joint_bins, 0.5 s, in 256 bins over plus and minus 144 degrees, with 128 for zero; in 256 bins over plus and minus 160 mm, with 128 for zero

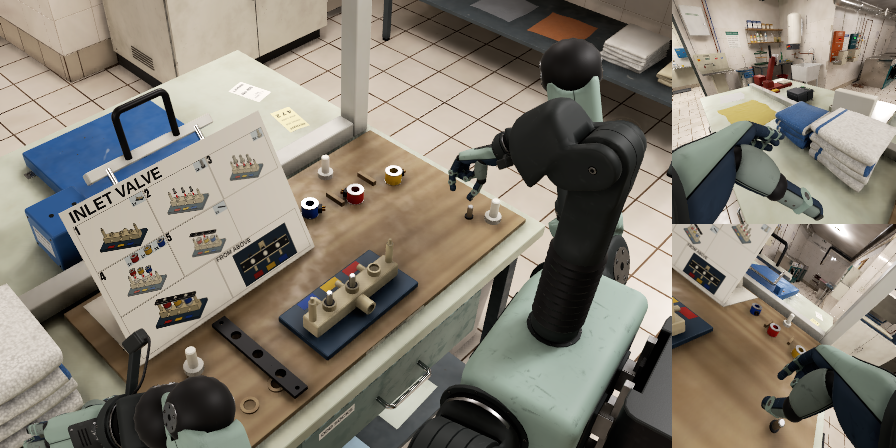R joints 154 16 -63 124 -56 -9 -27, 381 -403 117, 5 31 -95, 99 -13 1, 16, tips 12 19 105, 13 60 105, 6 36 62, -8 34 55. L joints 168 80 51 114 85 16 15, 480 441 275, 63 -31 -71, -44 -90 0, 81, tips 13 10 103, 18 -89 104, 3 -90 105, -11 -90 102. Torso joints 703. Camera -71 648 1060, 43 -59 -68, -81 -59 0

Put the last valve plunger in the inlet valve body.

124 135 127 125 132 135 129 53 128 128 128 128 128 128 128 128 128 128 128 128 128 128 128 128 128 128 128 255 128 128 128 128 128 128 128 128 128 128 128 128 128
